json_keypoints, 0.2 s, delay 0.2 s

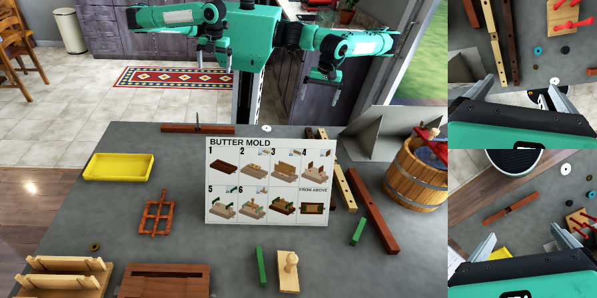R 498 -6 338, 0 0 -100, 0 100 0, 110. L 467 421 263, 0 0 -100, 0 -100 0, 110. Base. Camera 1458 353 787, -72 -23 -65, -32 95 2
{"right": {"points": [498.6, -6.1, 457.9, 498.4, -71.3, 338.0, 498.4, 58.7, 337.8]}, "left": {"points": [467.1, 421.5, 382.6, 467.0, 356.4, 262.7, 467.0, 486.4, 262.5]}, "base": [0.0, 0.0, 0.000]}

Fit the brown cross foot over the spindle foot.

{"right": {"points": [500.1, -5.6, 457.2, 499.8, -70.8, 337.3, 499.9, 59.2, 337.1]}, "left": {"points": [468.5, 422.0, 381.7, 468.4, 356.9, 261.8, 468.4, 486.9, 261.7]}, "base": [107.2, -8.8, 0.109]}
